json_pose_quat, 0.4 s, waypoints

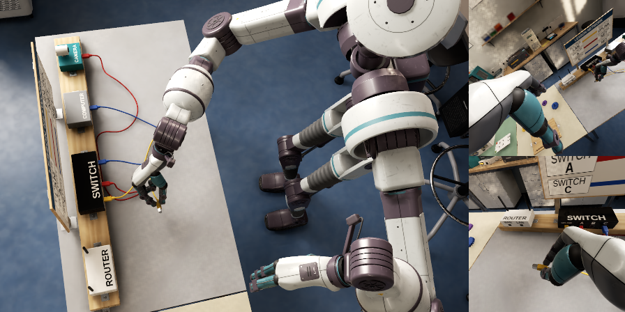R 648 196 84, -27 57 -78, 95 2 -31, 0, tips 22 43 153, 24 70 155, 9 56 79. L 373 535 526, 0 0 -100, -100 0 0, 119, tips 21 14 152, 30 -130 154, 6 -130 154. Base. Camera 662 674 1711, -16 -35 -92, -98 13 12
{"right": {"position": [0.648, 0.196, 0.084], "rotation": [0.317, -0.692, -0.641, -0.100], "gripper": 0.000, "thumb": [0.022, 0.043, 0.153], "index": [0.024, 0.070, 0.155], "middle": [0.009, 0.056, 0.079]}, "left": {"position": [0.373, 0.535, 0.526], "rotation": [0.000, 0.707, -0.707, 0.002], "gripper": 0.119, "thumb": [0.021, 0.014, 0.152], "index": [0.030, -0.130, 0.154], "middle": [0.006, -0.130, 0.154]}, "base": [0.000, 0.000, 0.000]}

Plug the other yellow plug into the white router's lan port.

{"right": {"position": [0.667, 0.231, 0.088], "rotation": [0.450, -0.757, -0.463, -0.098], "thumb": [0.023, 0.057, 0.149], "index": [0.027, 0.055, 0.150], "middle": [0.009, 0.055, 0.080]}, "left": {"position": [0.372, 0.535, 0.527]}}
